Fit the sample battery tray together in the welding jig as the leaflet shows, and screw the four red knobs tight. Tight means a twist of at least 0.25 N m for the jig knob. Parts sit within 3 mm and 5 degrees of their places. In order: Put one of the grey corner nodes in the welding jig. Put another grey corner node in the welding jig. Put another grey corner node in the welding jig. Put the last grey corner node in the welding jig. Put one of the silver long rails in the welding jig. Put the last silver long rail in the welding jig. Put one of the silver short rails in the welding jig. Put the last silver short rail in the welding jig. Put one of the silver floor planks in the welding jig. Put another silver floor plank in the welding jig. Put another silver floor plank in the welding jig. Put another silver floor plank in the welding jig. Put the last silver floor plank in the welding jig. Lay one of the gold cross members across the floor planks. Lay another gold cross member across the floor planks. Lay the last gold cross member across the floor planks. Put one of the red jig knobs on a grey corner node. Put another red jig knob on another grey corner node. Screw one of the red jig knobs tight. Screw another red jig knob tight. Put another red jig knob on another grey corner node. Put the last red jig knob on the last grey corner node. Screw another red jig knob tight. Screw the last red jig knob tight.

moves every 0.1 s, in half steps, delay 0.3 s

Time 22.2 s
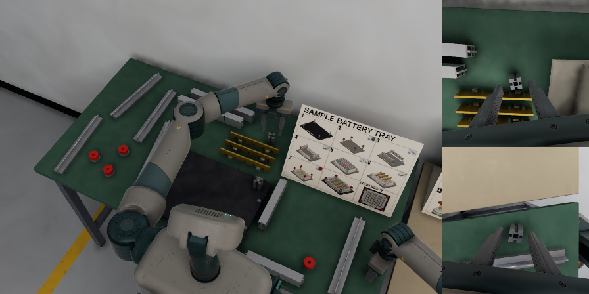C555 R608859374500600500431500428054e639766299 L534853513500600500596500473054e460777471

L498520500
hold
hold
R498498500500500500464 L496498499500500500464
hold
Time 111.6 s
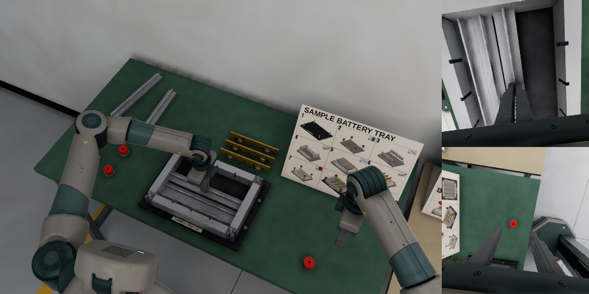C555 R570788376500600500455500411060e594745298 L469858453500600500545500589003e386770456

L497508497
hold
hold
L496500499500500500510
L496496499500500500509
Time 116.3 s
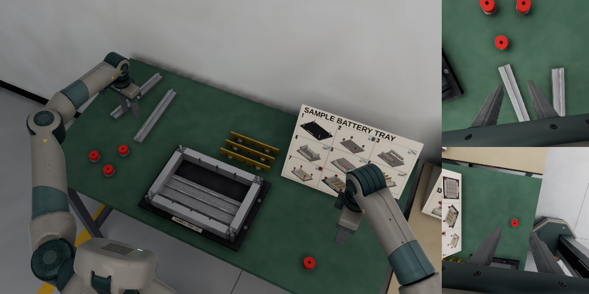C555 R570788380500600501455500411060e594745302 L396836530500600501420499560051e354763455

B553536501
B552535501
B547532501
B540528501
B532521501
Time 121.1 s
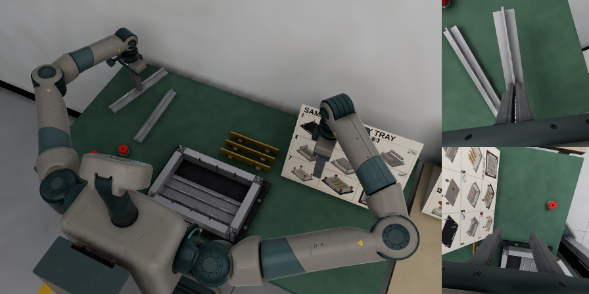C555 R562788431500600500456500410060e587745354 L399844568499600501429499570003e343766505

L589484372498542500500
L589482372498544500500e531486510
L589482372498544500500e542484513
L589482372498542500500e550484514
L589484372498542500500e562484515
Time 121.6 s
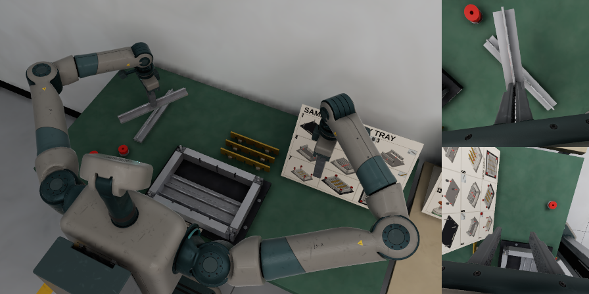C555 R562788432500600500456500410060e587745354 L417840542500600501454499589003e341762504

L589484372498542500500e566486516
L589484372498544500500e581484516
L589482372498542500500e587486515
L589482372498542500500e596484513
L589482374498542500500e602486511
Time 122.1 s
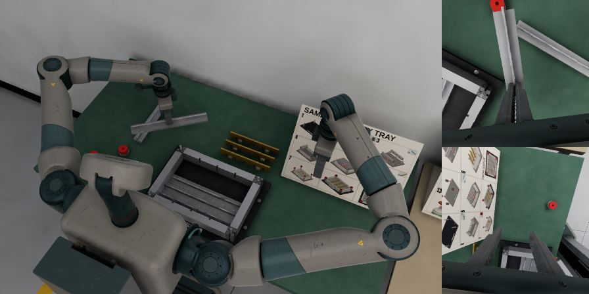C555 R562788431500600500456500410060e587745354 L436837515500600501483499599003e350758506

L587482373498542500500e612488507
L587484373498542500500e621488501
L587488373498542500500e629490495
L587504375500542498500e632498489
L581522382500540498500e627512486
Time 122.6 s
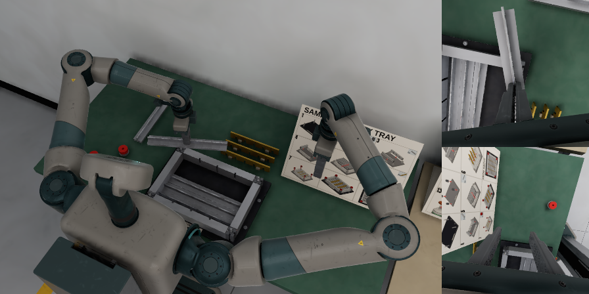C555 R562788431500600500456500410060e587745354 L455834488500600500515500599003e371755508

L562546406500532498500e606532487
L541560434498522500500e574542492
L521560466
L508550483
L501530496
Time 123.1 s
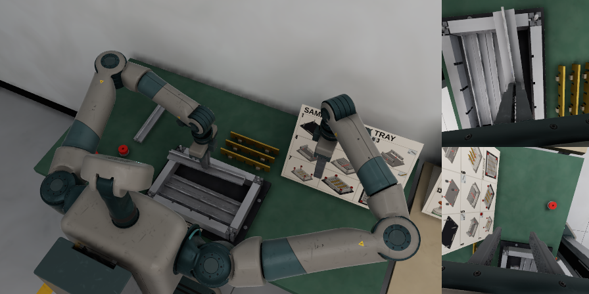C555 R563789431500600500456500410060e587745354 L472838464500600501542499591003e398755506

hold
hold
hold
hold
hold
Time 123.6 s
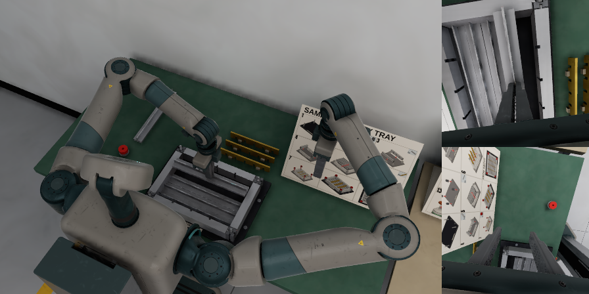C555 R562788431500600500456500410060e587745354 L474847461500600500545500590003e404761506

hold
L496496499
L494496501
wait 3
L499498498
hold
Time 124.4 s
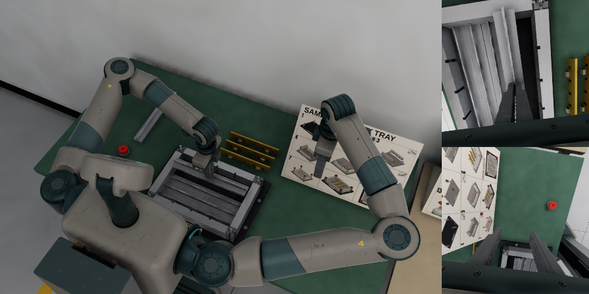C555 R563788431500600500456500410060e587745354 L473847461500600500544500590003e403761506

L498500500502502500500
L496502501501502502500
L494506501503502505500
L494510501
L496510499
L500508498
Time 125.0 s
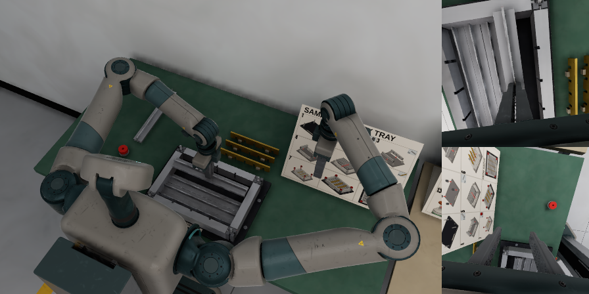C555 R563788431500600500456500410060e587745354 L473847461499600501545500589003e404761506

L503504497499500498500
L503504497
L500504498499500496500
L498508500
L496508499
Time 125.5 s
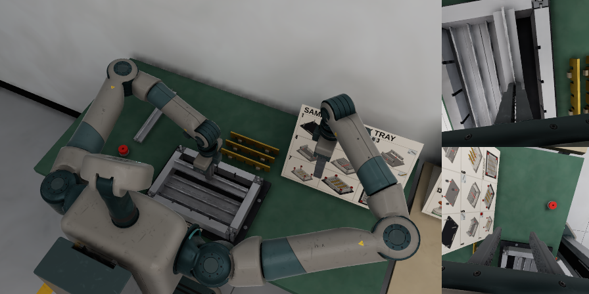C555 R563788431500600500456500410060e587745354 L474849461498600501545500589003e405763505

L496510499
L496510499
L496512499
L496512499
L498512500
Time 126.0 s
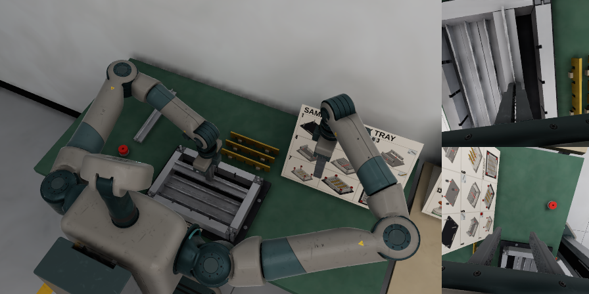C555 R562788431500600500456500410060e587745354 L474852461500600501545500589003e405764506

L498512500
L498512500
L496512499
L496510499
L496510499
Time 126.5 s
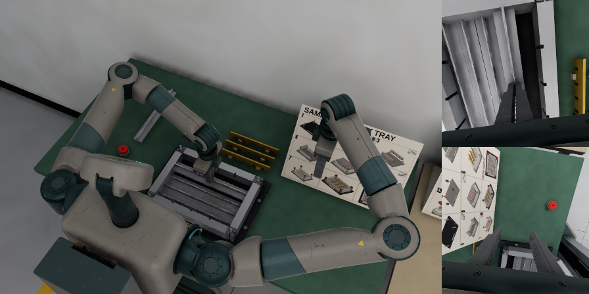C555 R563788431500600500456500410060e587745354 L474855461500600501545500589003e405767506

L498510500
L499512498
L497512495
L496510493
L496508493
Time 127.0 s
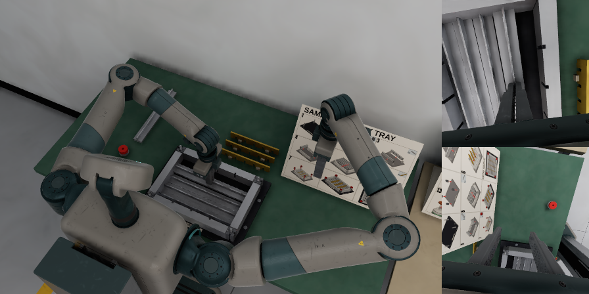C555 R562788431500600500456500410060e587745354 L473858462500600501545499589003e405769506

L497506495
hold
L496502499
L496500499500500500500
hold
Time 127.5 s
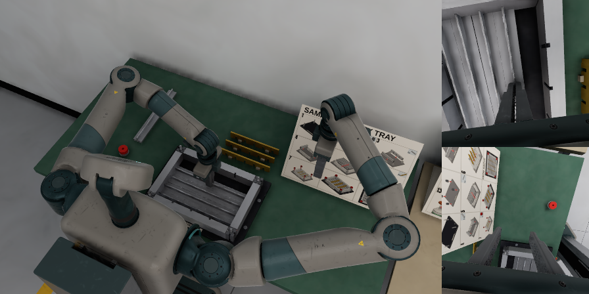C555 R563788431500600500456500410060e587745354 L473860461500600501545500589003e405771506

hold
L496500499500500500510
L498496500500500500509
L498488500
L498476500
L498454500
L495430503500502500500e492450500
L481408520500512500500e464434505
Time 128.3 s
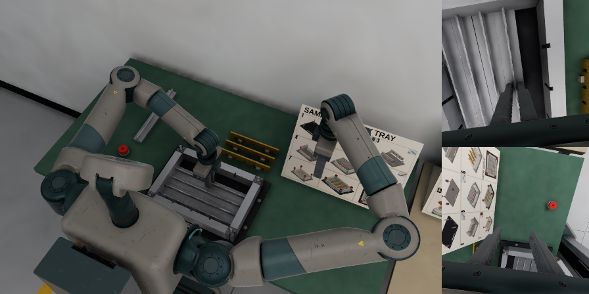C555 R562788431500600500456500410060e587745354 L473860461500600500545500589012e405771506

L461398542500524500500e436430509
L435420572500542500500e400452514
L415452594500554500500e374476516
L403482610500562500500e365500512
L400496613500566502539e362506507
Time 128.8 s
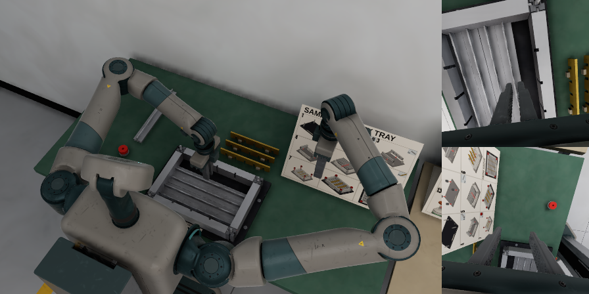C555 R563789431500600500456500410060e587745354 L471846464500600501550499586012e400760506

L402500614500566502500
L402500614500566502500
L401500616502566500500
L399500615502568500500
L397502615502568500500e400508479
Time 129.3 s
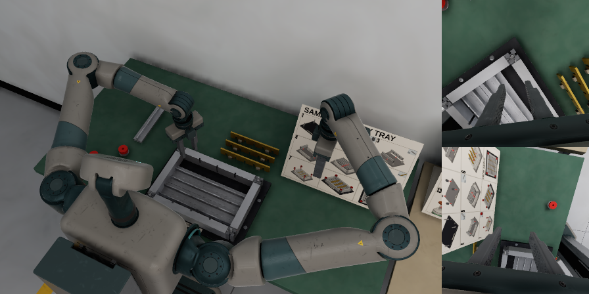C555 R562788432500600500456500410060e587745354 L452840486500600500582500557052e372758509

L399500615502568500500
L401500616502566500500
L402502614502566500500
L400506613501566502500
L403512608501564502500
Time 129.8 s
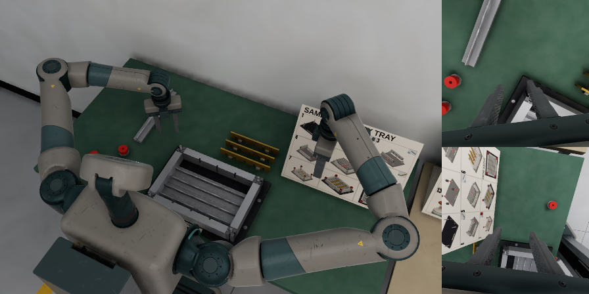C555 R562788431500600500456500410060e587746354 L432840511501600500599499511051e347761505

L423522588502552500500e468512488
L445532563502538500500e483512494
L469526534502522500500e496508499
Le503512503
hold
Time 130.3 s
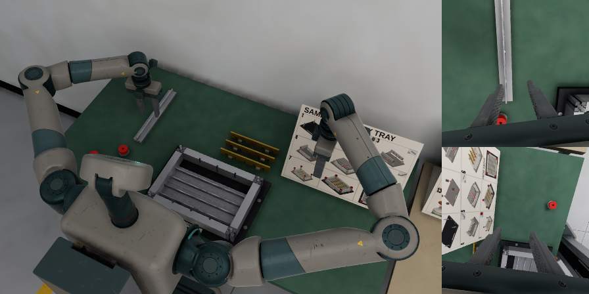C555 R562788432500600500456500410060e587745354 L412842534500600499594499465051e334764501

hold
hold
L511506523500500500478
L520518546
L528544563
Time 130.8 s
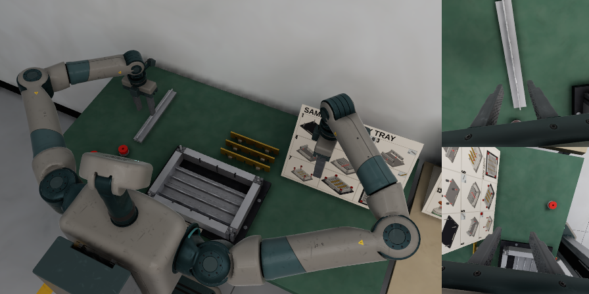C555 R562788431500600500456500410060e587745353 L408846539500600500590500456051e333766501

L527566558
L519578540
L509572521
L501556506
L498540501
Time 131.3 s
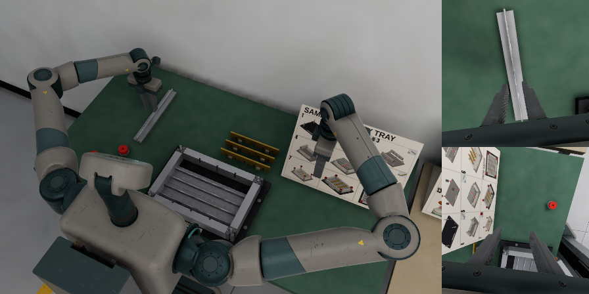C555 R562788432500600500456500410060e587745354 L412852548500600499590500456029e340769504

L498522500
hold
hold
L499498498502498500470
hold
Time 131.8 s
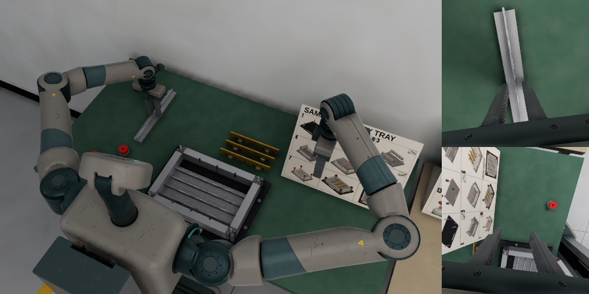C555 R562788431500600500456500410060e587745353 L413864551500600500590500456029e344775505

hold
hold
hold
hold
L498480500
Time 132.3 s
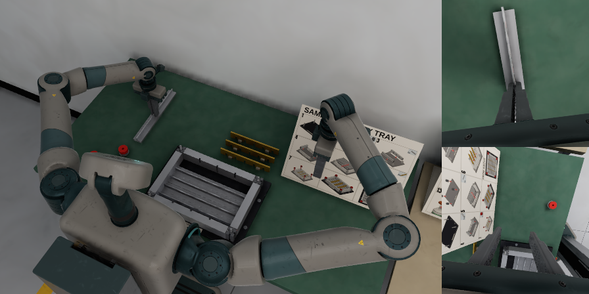C555 R562788431500600500456500410060e587745353 L413864550500600500590500457003e344775505

L498458500
L498426500
Re501502504 L501402494e498452500
L513382481500492500500e502444500
L530374464500482500500e504440499
L554396433500464500500e516448502
L575428405500450500500
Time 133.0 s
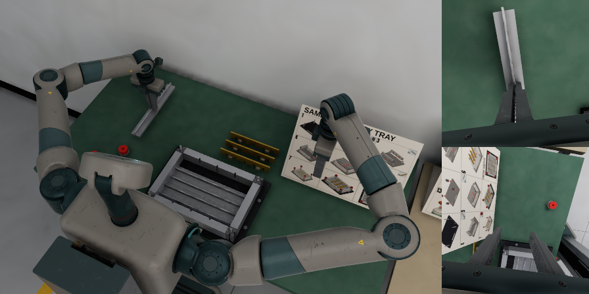C555 R562788432500600500456500410060e587745353 L413852550500600501590500457003e342771505

L590466384498438500500
L596486378498434500500
L599496376498434500500
L599500376499434498500e576490517
L599500376499434498500e587486515
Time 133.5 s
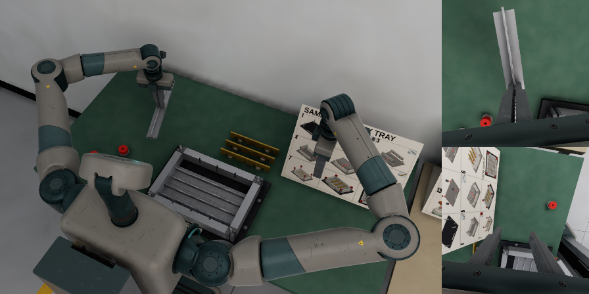C555 R562788431500600500456500410060e587745354 L427836534500600501599501488003e345760505

L599500376499432498500
L597500376499432498500
L597500376499432498500
L597500376499434498500
L599502374498434500500e630494497
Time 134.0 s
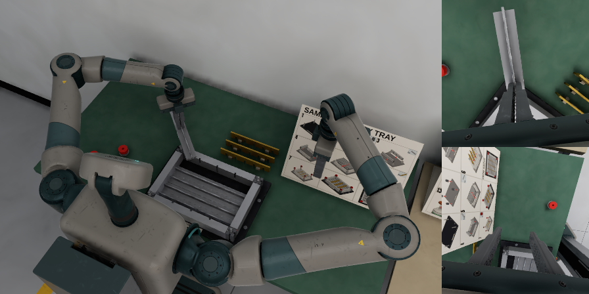C555 R562788431500600500456500410060e587745354 L448836508500600501593500537003e361757508

L599504376498434500500e634490490
L594510379500436500500
L576526401500446498500
L553540429500460498500
L528548462499478498500
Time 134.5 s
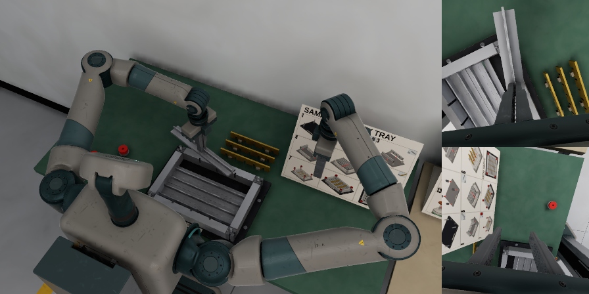C555 R563788431500600500456500410060e587745354 L469837482499600500564500577003e387756508

L508544483
L499530496
hold
hold
hold
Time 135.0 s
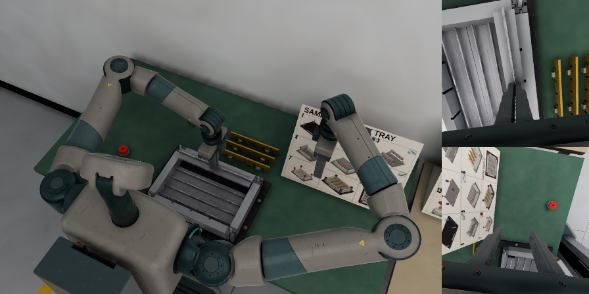C555 R562788432500600500456500410060e587745354 L478846470500600500545500589003e403760506

hold
hold
L496500499502500500500
L492504498503500503500
L493508496
L495510497
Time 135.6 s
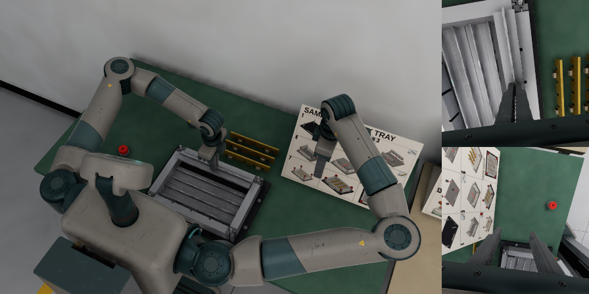C555 R563788431500600500456500410060e587745354 L478847470500600500546500589003e403761506

L499508498
L503506497
L503504497499500498500
L503504497
L499504498497500497500
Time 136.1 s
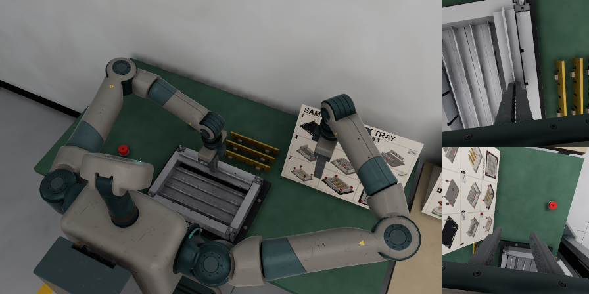C555 R563788431500600500456500410060e587745354 L477849469498600502546499589003e404762506

L498506500499500498500
L498510500
L498512501
L498512501
L498510501
